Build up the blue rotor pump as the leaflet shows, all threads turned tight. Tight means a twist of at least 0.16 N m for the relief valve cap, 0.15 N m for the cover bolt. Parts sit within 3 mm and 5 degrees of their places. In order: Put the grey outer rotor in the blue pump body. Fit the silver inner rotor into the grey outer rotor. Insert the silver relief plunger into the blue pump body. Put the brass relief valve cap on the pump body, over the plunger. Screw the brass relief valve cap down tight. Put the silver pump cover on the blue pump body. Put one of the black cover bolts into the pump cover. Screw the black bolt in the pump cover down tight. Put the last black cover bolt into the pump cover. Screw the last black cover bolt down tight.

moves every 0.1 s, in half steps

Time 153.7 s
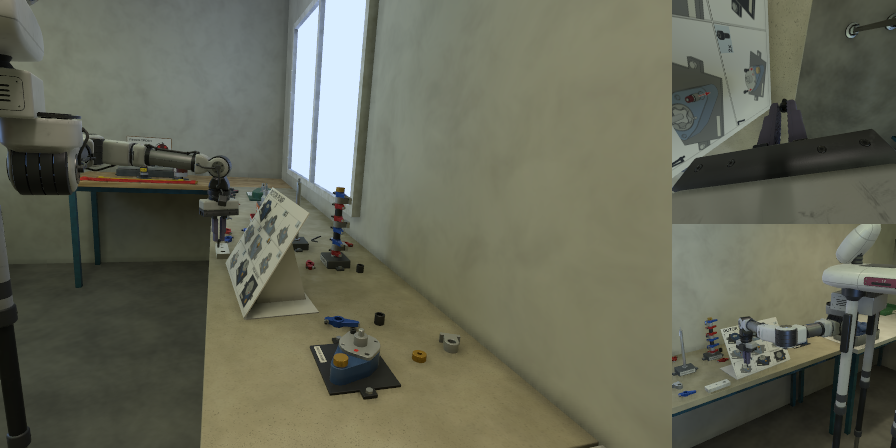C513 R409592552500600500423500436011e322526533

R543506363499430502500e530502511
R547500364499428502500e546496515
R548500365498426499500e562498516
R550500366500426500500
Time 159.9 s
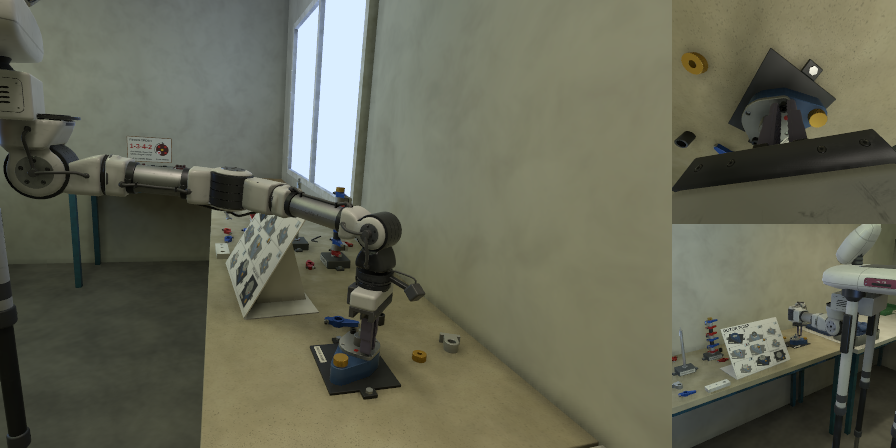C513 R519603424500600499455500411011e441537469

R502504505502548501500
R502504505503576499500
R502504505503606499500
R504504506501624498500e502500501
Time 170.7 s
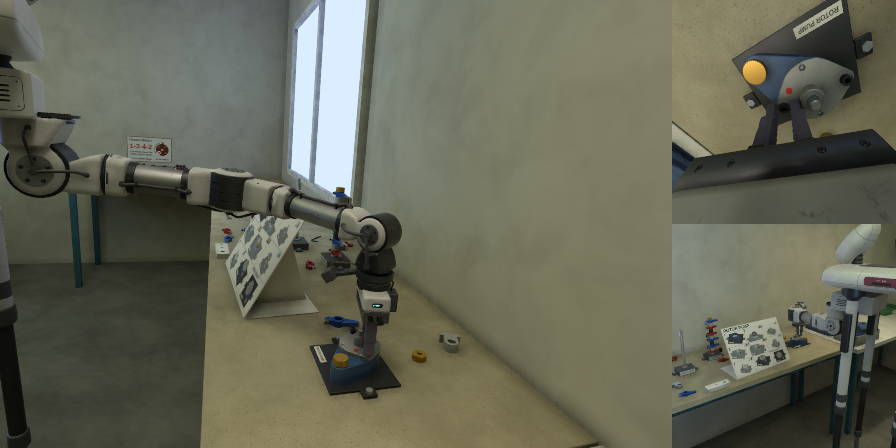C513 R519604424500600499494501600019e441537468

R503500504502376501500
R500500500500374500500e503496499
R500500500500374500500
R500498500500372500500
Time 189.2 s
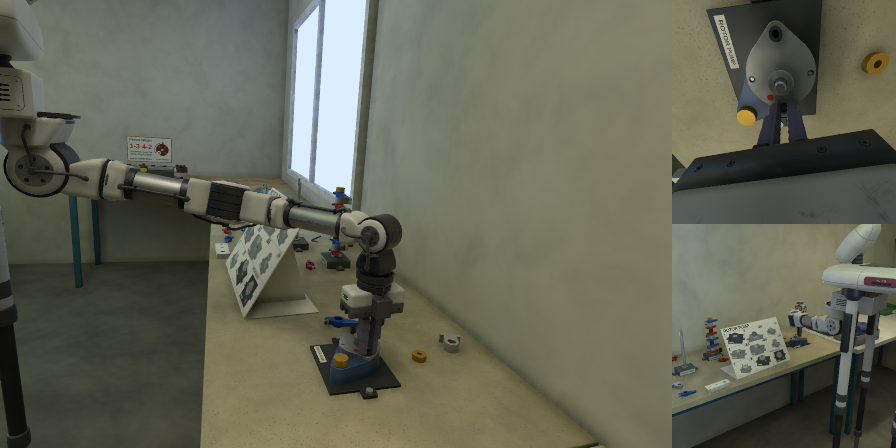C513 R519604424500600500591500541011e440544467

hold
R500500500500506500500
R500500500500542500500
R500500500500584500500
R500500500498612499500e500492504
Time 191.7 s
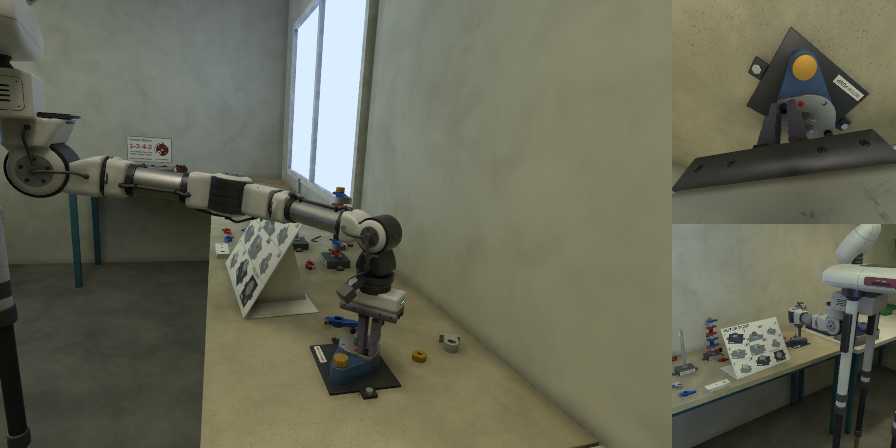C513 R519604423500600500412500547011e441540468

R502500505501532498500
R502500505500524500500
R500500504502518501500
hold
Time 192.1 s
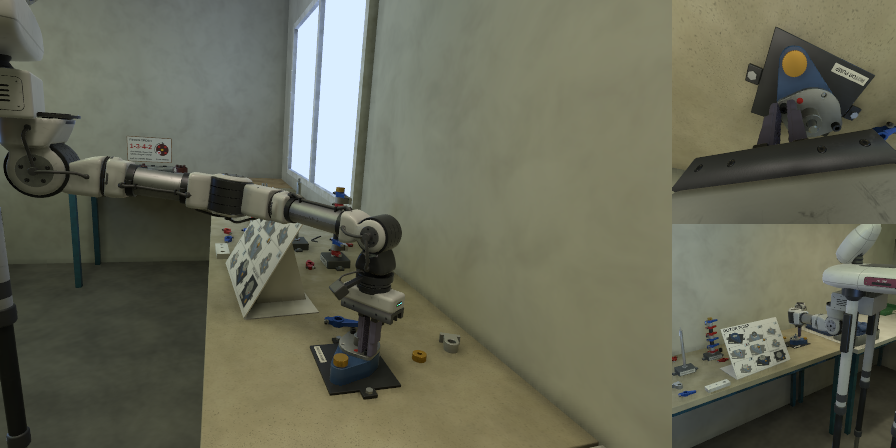C513 R519604424500600499422500563011e441540468

R500500504503504499500
hold
hold
R500500504500504500500
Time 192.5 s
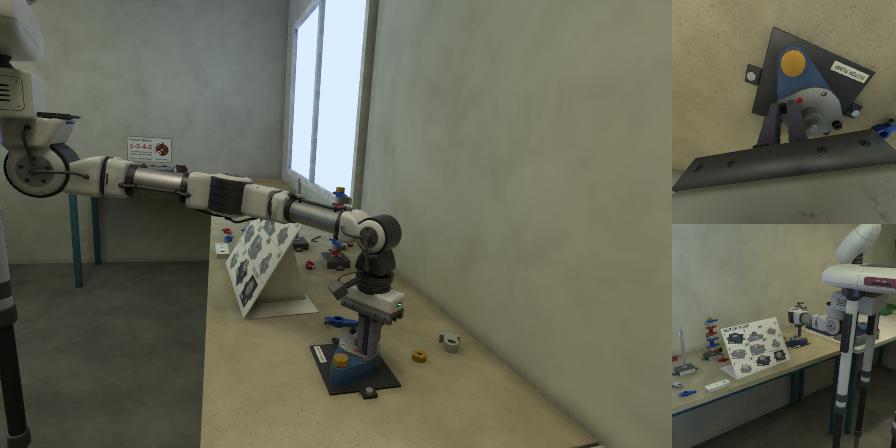C513 R519604424500600500423500564011e441540468

R500500504500508500500
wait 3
R500500500500500500500
hold
hold
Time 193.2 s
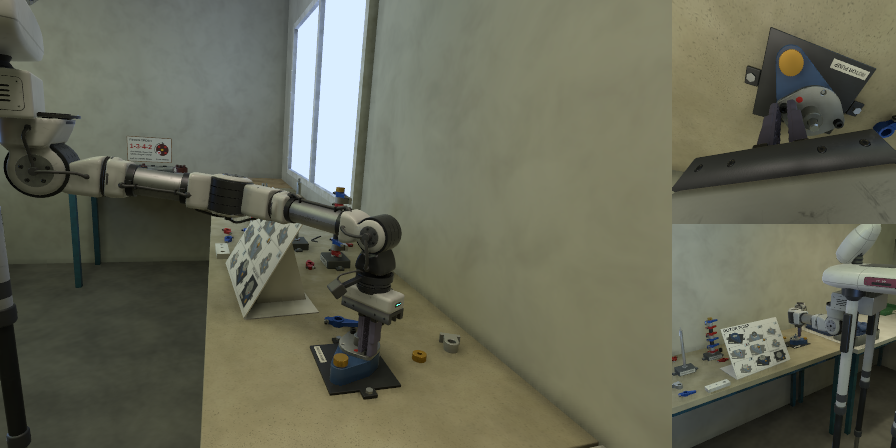C513 R519604424500600499426500567011e441540468

hold
R499500502500500500510
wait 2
R500500500
hold
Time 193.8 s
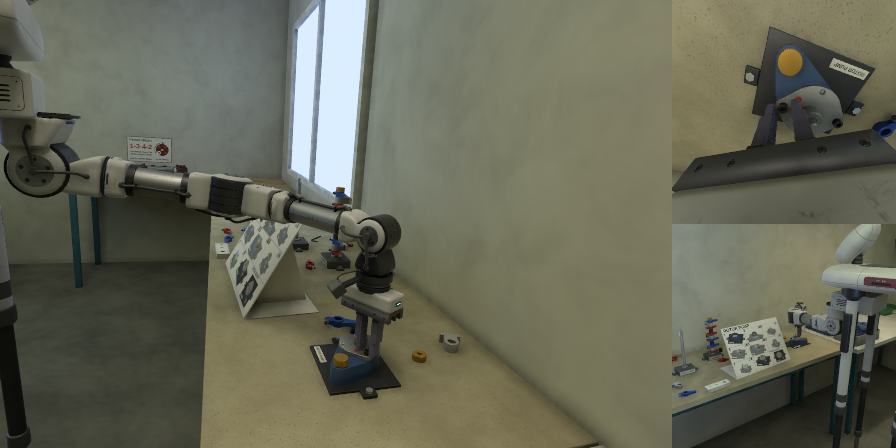C513 R519604424500600499426500567021e441540468

hold
R500492500
R501476503
R500458504
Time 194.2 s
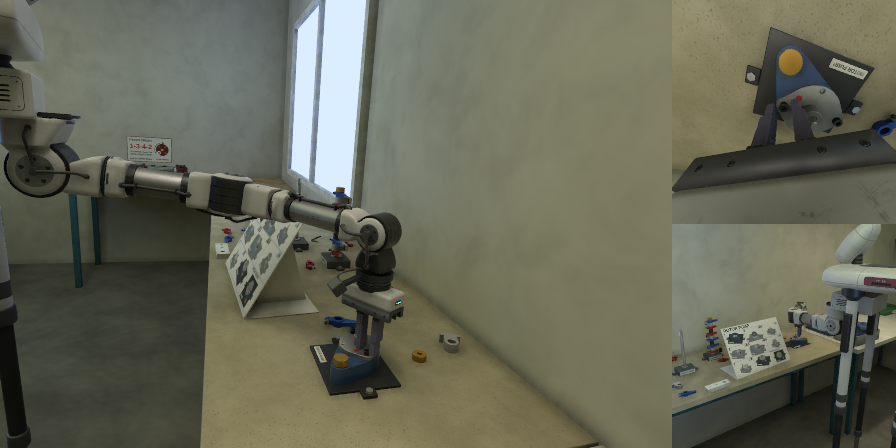C513 R519603424500600499426500567021e441539469

R499450502
R500448500
R500448500502500501500
R500446500
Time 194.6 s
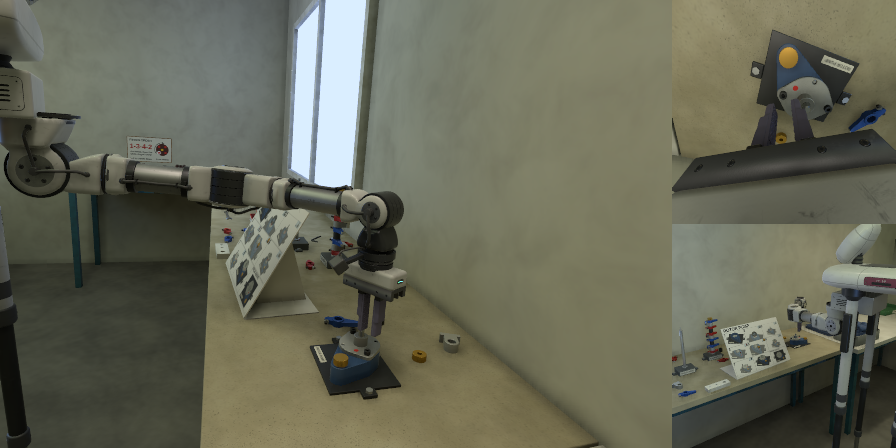C513 R519592424500600500426500567021e441535469

R498446499e500468500
R500446500e500468500
R500446500e498468499
R500450500
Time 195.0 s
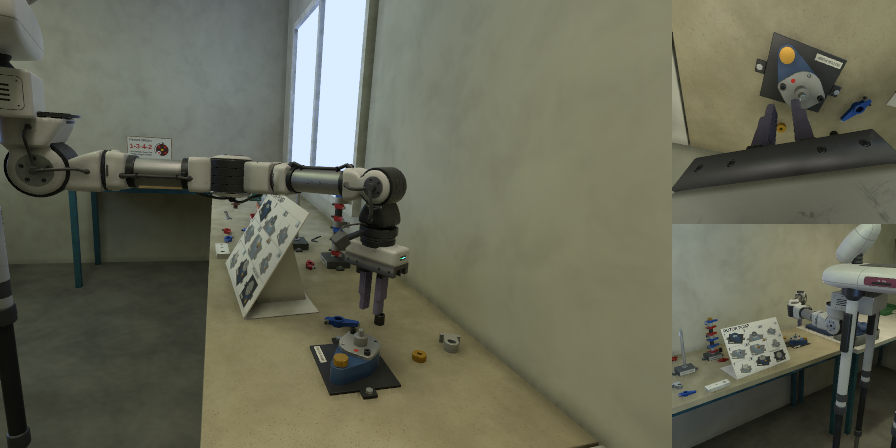C513 R519583424500600500426500567021e441529469

R500454500
R500462500
hold
hold
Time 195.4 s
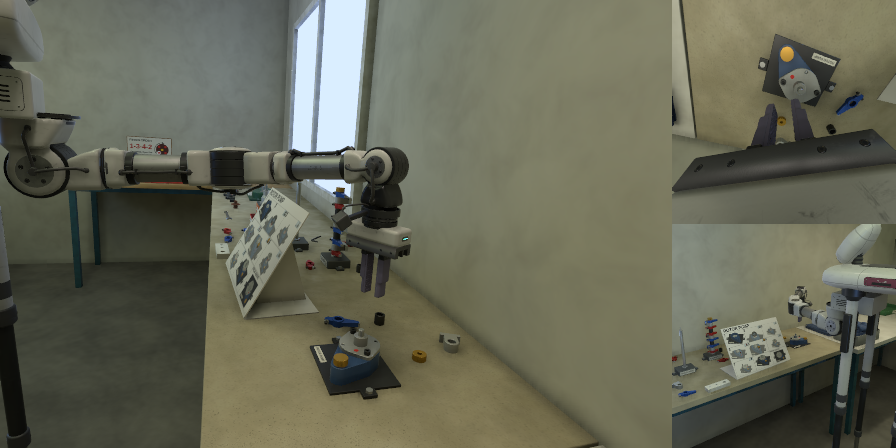C513 R519574424500600500426500567021e441525468

hold
R500500500
hold
hold
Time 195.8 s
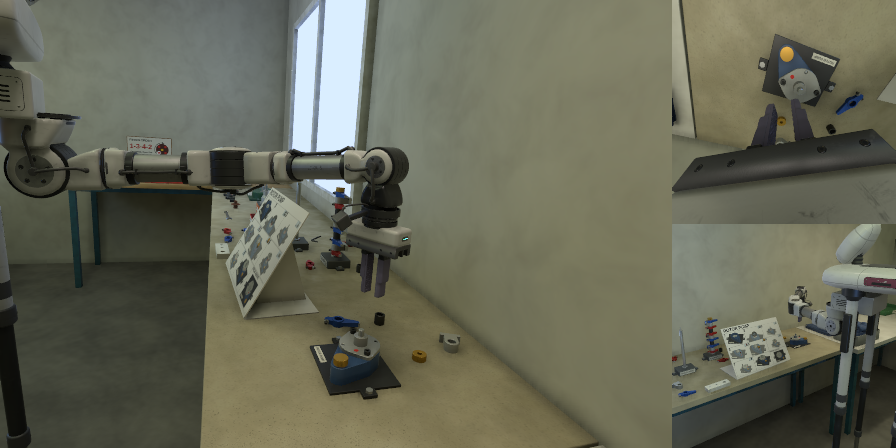C513 R519574424500600500426500567021e441525468

hold
hold
hold
hold
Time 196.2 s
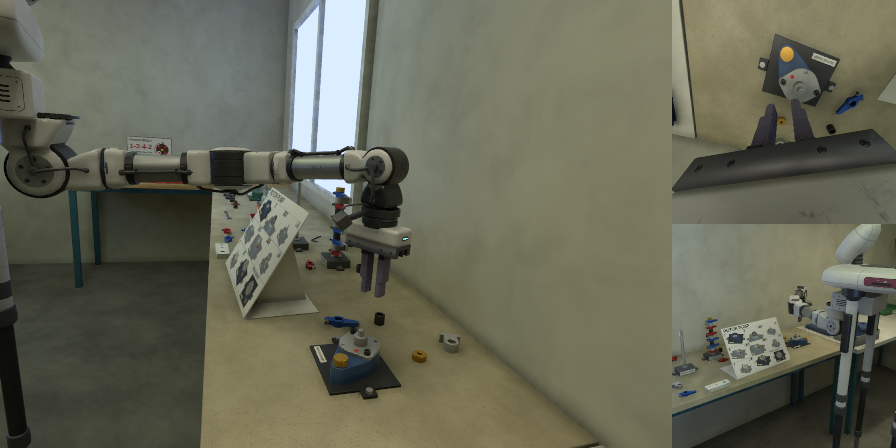C513 R519574424500600500426500567021e441525468

done
